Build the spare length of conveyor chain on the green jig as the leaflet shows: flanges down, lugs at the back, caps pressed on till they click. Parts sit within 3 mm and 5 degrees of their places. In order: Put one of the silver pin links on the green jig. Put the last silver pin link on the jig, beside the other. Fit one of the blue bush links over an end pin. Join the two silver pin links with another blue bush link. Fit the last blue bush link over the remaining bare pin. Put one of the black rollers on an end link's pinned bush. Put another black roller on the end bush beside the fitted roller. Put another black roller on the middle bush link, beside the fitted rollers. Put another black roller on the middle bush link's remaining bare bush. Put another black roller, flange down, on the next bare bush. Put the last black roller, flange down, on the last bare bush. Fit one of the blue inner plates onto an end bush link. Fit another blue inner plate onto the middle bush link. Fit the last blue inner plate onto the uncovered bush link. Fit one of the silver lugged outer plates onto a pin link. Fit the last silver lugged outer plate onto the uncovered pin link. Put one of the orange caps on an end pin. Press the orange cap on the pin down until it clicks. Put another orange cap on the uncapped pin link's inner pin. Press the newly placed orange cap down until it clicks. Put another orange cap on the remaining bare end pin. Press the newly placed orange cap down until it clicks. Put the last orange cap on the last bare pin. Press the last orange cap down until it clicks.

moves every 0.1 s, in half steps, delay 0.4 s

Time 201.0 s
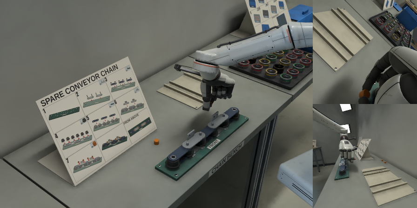C533 R557726592504600500541499591004t524548654i526582657m509565589r486561580l469559572e644626548

R471478428499464502500
R469480428499464502500
R470484427499464502500
R471488428499464502500
R470490429499464502500
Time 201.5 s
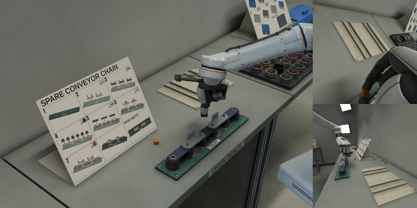C533 R548719571504600501504499600004t524548654i526582657m509565589r486561580l469559572e648625543

R469498428497464501500
R470510429497466501500
R475526440498468503500
R481538453498470503500
R488540475496474502500
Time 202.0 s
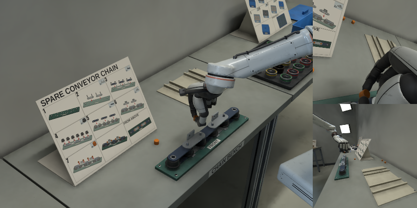C533 R540717552504600503473498596004t524548654i526582657m509565589r486561580l469559572e649625539

R495536489497482501500
R500520500498492503500
R503506502498498503500
R503498502
hold
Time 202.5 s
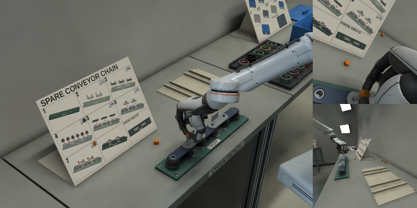C533 R534725539504600503447499585004t524548654i526582657m509565589r486561580l469559572e648625537

Rt502508498i501491495
hold
R501500503
hold
R501498503
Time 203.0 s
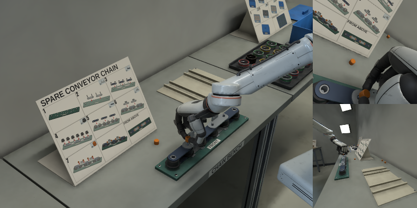C533 R534727539502600502445499584004t524548654i526582657m509565589r486561580l469559572e649625538

hold
hold
hold
R502504504501500498500t502509496
R504508505502500497500
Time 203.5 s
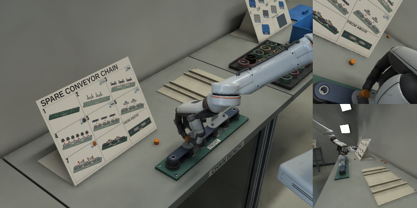C533 R533727540502600502446499584005t524547655i526582656m509565589r486561580l469559572e648625538

R502510504
R502508501
R502510501
R502508501
R502504501
hold
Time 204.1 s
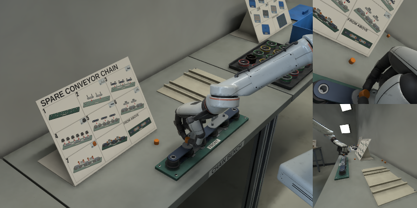C533 R534729540504600503446499584005t525547654i526582656m509565589r486561580l469559572e647625537

hold
R502502501498500499500t501511496i502490495
R503506502497500501500
R503506502497500501500t501503499i501497499
Rt500499500i500501500
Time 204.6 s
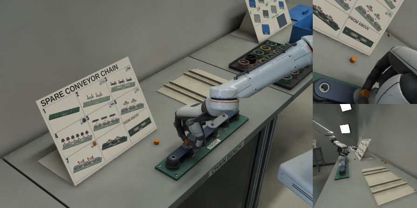C533 R534731540504600503446499584005t525547654i526582656m509565589r486561580l469559572e647626537

Rt500498500
Rt500498500i499502500
Rt500498500i499502500
Rt500496500i499504500
Rt500497500i499504500m500499502r500499501l500499501
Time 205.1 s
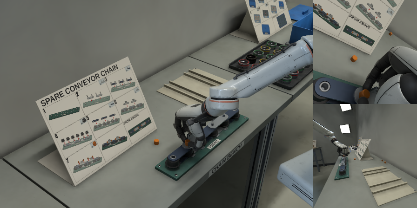C533 R534732540504600502445501584007t525546655i526583656m509565589r486561580l469559572e647626538

Rt501500500i499504500m500499507r500499502l501498505
Rt500501500i500502500m500498510r500497509l500498504
R502496501
R502490501m500499505r500499506l500500502
R503486499502500501500t499504500i500497500m499500507r500499506l501499508
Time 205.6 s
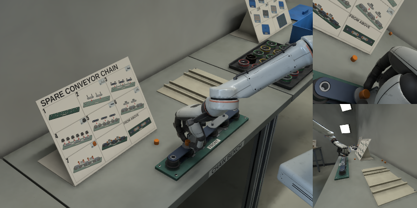C533 R534732540504600502446501584013t525542655i525588656m509563592r486560581l469558574e647626538

R503488499t500506500i501495500
Ri500495500l501499505
Rt500503500i500495500m500500501
R502498501t500497500i500495500
Rt500498499i500499499
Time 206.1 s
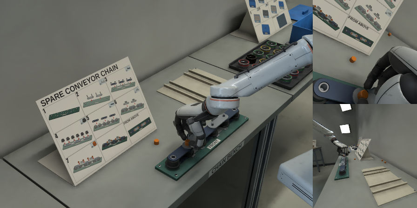C533 R534730540504600503446500584007t524546655i525587657m509562604r486557593l469556583e648625538

R502500501t501505497i501495497m500500498r500501498l501500498
R502502501t501513495i502489494m500500495r500500496l501501496
R502506501t501514494i502487493r500500496
R502510501t501511496i502490495m500500495r500500496l501501496
R502514501t502513495i502488495m500500496r500500496l501501497
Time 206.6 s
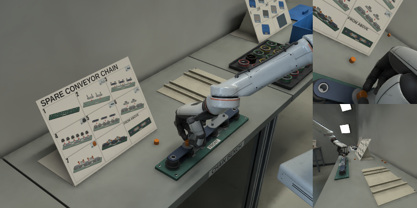C533 R534730540504600503446500584004t525547654i526583656m509562605r486557593l470555584e647625538

R502514501m500500496r500501496l500501497
R502514501t503514495i502487494m500500496r500501496l500501497
R502516501t503515495m500500496r500501496l500501497
Rt502511496i502490495
Rt501504499i501496499m500500501r500500501l500500501
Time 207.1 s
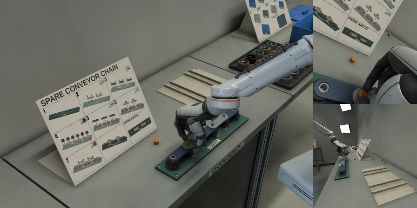C533 R534730540503600502446500584002t523549653i526581655m509562597r486557586l470557578e647625538

Rt500499500i500501500m500500503r500499503
Rl500499502
Rt500498501i499502500r500500501
Rt501497501i500502500
Ri500502500
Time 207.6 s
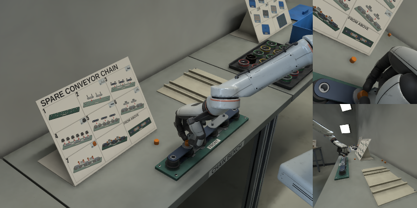C533 R534731540503600502446500584002t523548652i526582655m509562595r486557585l469558576e647625538

Rt501498500
Rt501504502i500499502m500500510r499500508l501498507
R502498501t501506502i500497502
R502498501i500497501
Rt500501499i499500500
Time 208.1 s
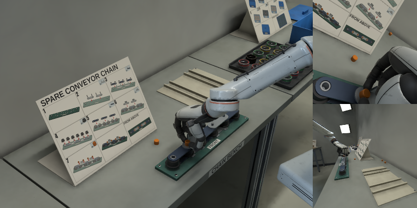C533 R534732540504600503446500584007t524545653i526585655m509562596r486557586l469557577e646626537

Rt501506496i501494497m500500498r500500499l500500499
Rt501513494i502488494m500499495r500500496l500500496
Rt502518492i503484492r500500496l501501496
Rm500500495r500500496l501501496
Rm500500495r500501496l501501496
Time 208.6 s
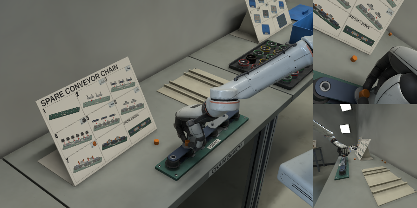C533 R534732540504600503445500584004t524547655i525584656m509562605r486557593l470555584e647626537

Rm500500495r500501496
Rm500500496r500501496l500501497
Rm500500496r500501496l500501497
Rm500500496r500501496l500501497
R502494501
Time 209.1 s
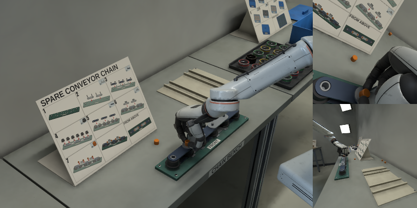C533 R534732540504600503446500584002t524549654i526582656m509561596r486558586l470557578e647626537

R502490501m500501497r500501497l500501498
hold
Ri503485492m500502498r499502498l500501499
hold
hold
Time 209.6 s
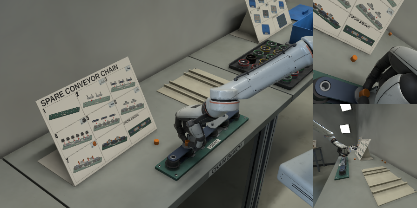C533 R534732540504600503446500584002t524549655i526582656m509561591r486559581l469558573e647626537

R502496501t501509496i501492496
R502500501t500500499i500499500m500499500r500499500
R502502501t500499500i500501500
Rt500499500i500502500
Rt500499500i500502500
Rt500498500i499503500
Rt501494500i499508500m500499506r500499505l501497503
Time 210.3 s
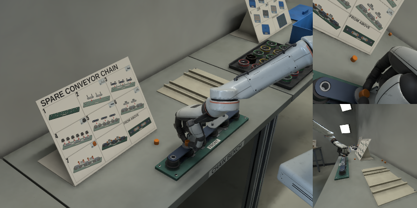C533 R534732540504600503445500584005t524547655i525583656m509562589r486559580l469559572e647626537

Rt501493500i499509500m500498510l500498503
Rt500493500i499508500m499500512r500499510l501498507
Rt500496500m499501509r500499507l501499505
R502498501t500501500i500499501m500501506r500499506
Rt500503500i500497501r500500503l500500502
Rt500503500r500500503l500500502
R502486501t500499500i500501499l500500502
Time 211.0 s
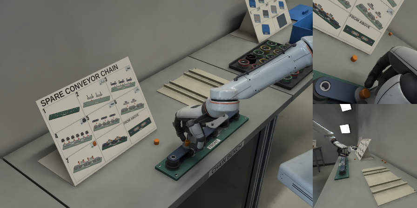C533 R534732540504600503446500584018t524539655i524594656m509561601r486557588l469556578e646626537

R502464501501496498500i500501499l501500502
R495448518503490495500l501500502
R485446548506484492500l501500502
R478456576507478490500m500500501
R476468590507474493500
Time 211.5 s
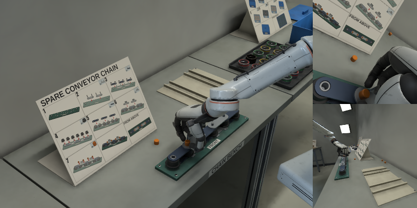C533 R534730541504600503445500584017t524540655i524593656m509562605r486557593l469556582e648625538

R477478598508474496500t500501500
R478484601508474496500
R480488602507474497500
R481492603507476497500
R484496603508476498500
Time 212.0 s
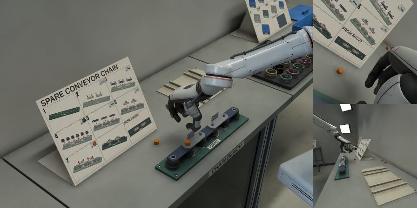C533 R529719558511599510430501571018t524539655i524594656m509562606r486557594l470556584e649625543

R483498604507474500500
R481502600507474500500
R476504600510474499500
R467510599513474499500
R459512593516474498500
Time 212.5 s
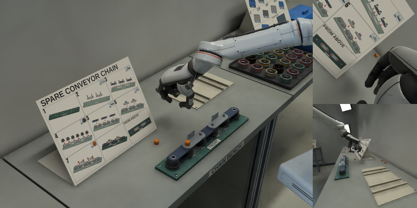C533 R523717587512598518415501552017t525540655i524594656m509562606r486557594l470556584e646626549

R449516584517474497500
R438518574520474499500
R430522564524476500500
R424522555527474499500
R424522548529474500500
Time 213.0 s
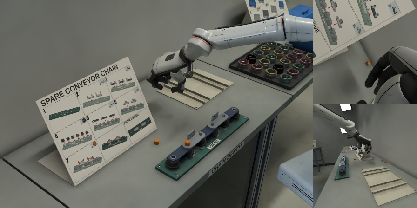C533 R514719614510595530404501529017t524540655i524594656m509562606r486557594l470556584e634632559

R427522540529476503500
R429524534531478504500
R431524528531480504500
R434524526533480505500
R441524523532480507500
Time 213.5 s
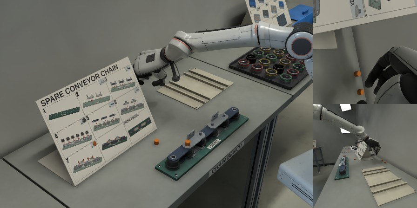C533 R493725632504585552400502505017t524540655i524594656m509562606r486557594l470556584e618645566

R453524516526482508500
R467524509520486506500
R482516502512492503500
R492508497506496502500
hold
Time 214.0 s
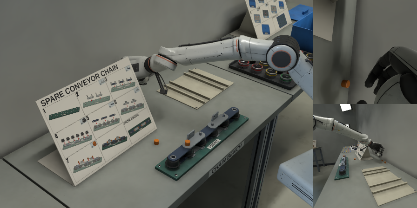C533 R475732641491568573401501488017t524540655i524594656m509562606r486557594l470556584e608657569

R501498498501498503500
hold
hold
R503496499
hold
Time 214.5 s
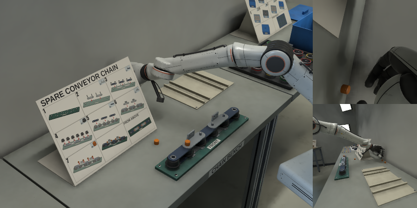C533 R471735642487562578402500483017t524540655i524594656m509562606r486557594l470556584e606659569

hold
R504496498
R505494496
hold
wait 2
R503512499
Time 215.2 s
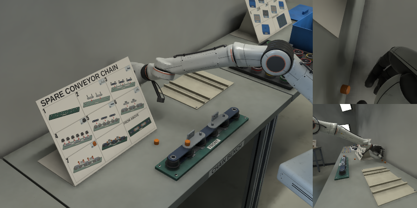C533 R471734642486561578402500482017t524540655i524594656m509562606r486557594l470556584e606658569

R503524499
R502534501
R502536501500500500500
R503534499
R503522499
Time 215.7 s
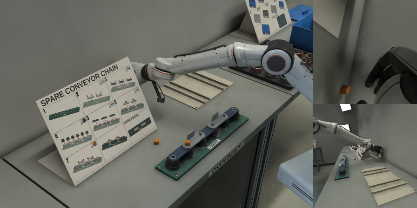C533 R471736642486562577402500482017t524540655i524594656m509562606r486557594l470556584e606659569

R503508499
hold
hold
Rt500502500i500497500
Rt500504500i501495500
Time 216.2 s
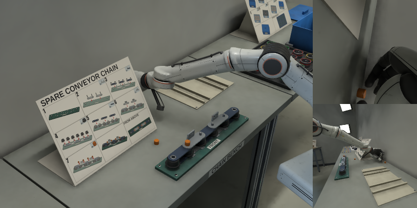C533 R471745642486562578402500482017t524540655i524594656m509562606r486557594l470556584e604662570

Rt500504500
Rt500503500i501495500
Rt500502500i500495500
Rt500502500i500495500
Rt500503500i500495500
Rt500503500i501495500
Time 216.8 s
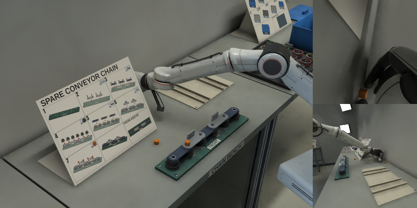C533 R471745642486562577402500482011t525543655i525590656m509562606r486557594l470556584e604662570

Rt500504500i501495500
Rt500502498i500497498m500500499r500500499
Rt501506496i501495496m500500496r500500496l500500496
Rt501509495i501492495m500499495l501500496
Rm500500495r500500496l501501496
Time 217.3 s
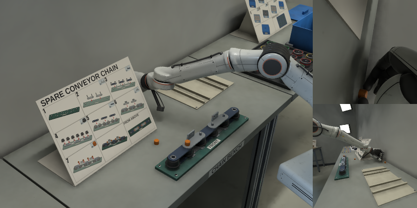C533 R471745642486562577402500482005t525546655i526583657m509562606r486557594l470556584e604662570

Rt501509497i502491496m500500495r500500496l501501496
Rm500500495r500501496
Rm500500496r500501496l500501497
Rm500500496r500501496l500501497
R503494499m500500496r500501496l500501497
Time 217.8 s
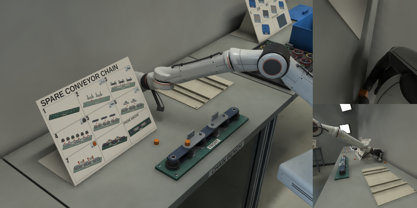C533 R471745642486562577402500482003t525548653i526582656m509561600r486557589l470557580e604662570

R504478498498500499500m500500496r500501496l500501497
R507460497496502499500
R514458493487504498500m500502498r499502498l500501498
R522470488479506498500
R524476485475506498500
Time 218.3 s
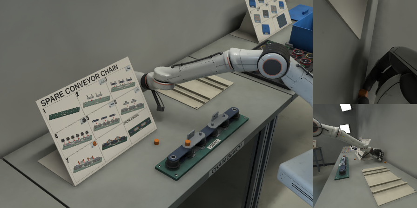C533 R471744642486562577402500482003t524547654i526582656m509561592r486558582l470558574e604661569

R531474480470508494500i501492497m500501499r500502499
R537472477466510494500
R541472475463510497500
R544474474461510498500
R545474472461510498500
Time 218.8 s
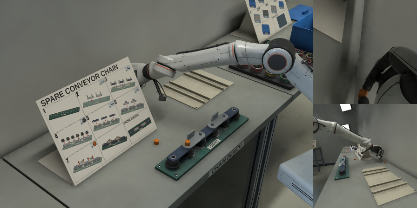C533 R476736639491574567401500487004t524547654i526582656m509563590r486560580l469560572e609655569

R548476472462512496500
R552476470461512498500
R554474466462512499500
R561474464462514499500
R568474456464516500500
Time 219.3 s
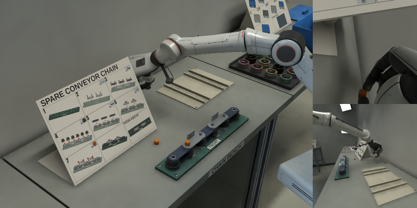C533 R487731630498592540400499496004t524548654i526582656m509564589r486561579l469560572e616648570

R578474451468518500500
R584470443473520501500
R587472438483522500500
R588474437495520497500
R589476432506520494500
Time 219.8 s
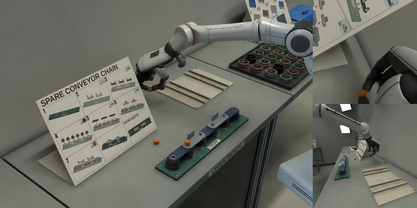C533 R503724618499600508400499510004t524548654i526582656m509564589r486561579l469560572e630636568

R585480432516520491500
R574484436521518487500
R560488446523514487500
R555492450526512486500
R554494452530512484500
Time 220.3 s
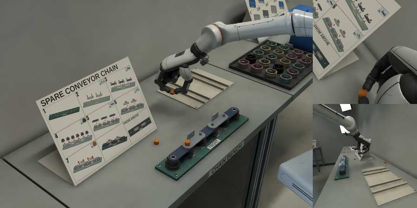C533 R526717600499600502404498529004t524548654i526582656m509564589r486561579l469560572e654624553

R553496454533512483500
R548500457533512483500
R545504458534512482500
R541508460535512480500t502509497i501491496
R538516461533512479500
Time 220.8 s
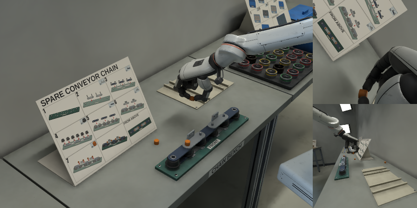C533 R542715586511596526409499541004t524548654i526582656m509564589r486561579l469560572e667621546

R536524464533512479500
R529530471531510480500
R522536478528510480500
R513536485526508483500
R506532492521506487500
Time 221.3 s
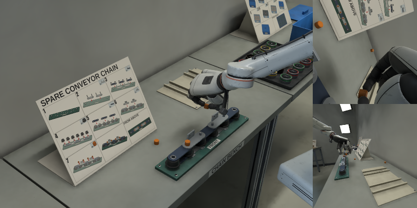C533 R555716576528581552414498550004t525547654i526582656m509564589r486561579l469560572e661622543

R502522497513504492500
R500508500505502496500
hold
R502498501
hold
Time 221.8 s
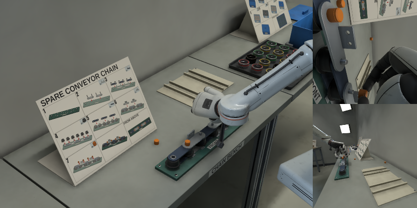C533 R560724572543562566417498556004t525547654i526582656m509564589r486561579l469560572e647626537

hold
hold
R501502503
hold
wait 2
R502500501501500498500
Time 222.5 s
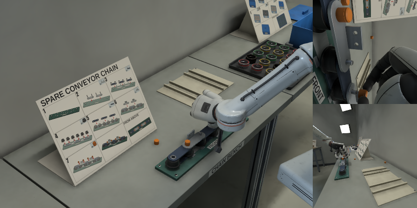C533 R559725572544561566417498556004t525547654i526582656m509564589r486561579l469560572e646626537

R503502502
R502504501
R502508501502500501500
R502510501
R502508501
R502504501
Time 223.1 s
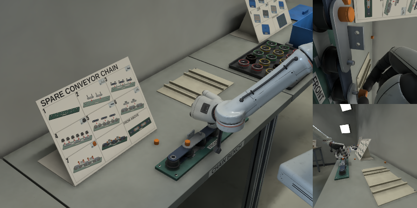C533 R560726573544560567417498556004t525547654i526582656m509564589r486561579l469560572e645626537

hold
hold
hold
R502504501t503514495i503487493r499500500l500500501
R502508501t502512495i502489494
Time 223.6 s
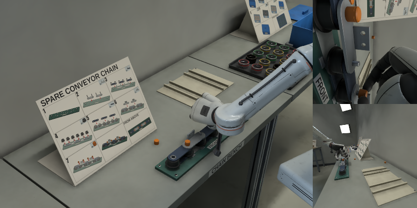C533 R560728573544560567417498556004t525547654i526582656m509564589r486561579l469560572e644627536

Rt500504498i500496498r500500499l501500500
Rt499499500i499501500r501500500l500500499
Rt500498500i500501500
Rt500498500i500502500
Rt501498500i500502500l501500500
Rt500496500i499504500
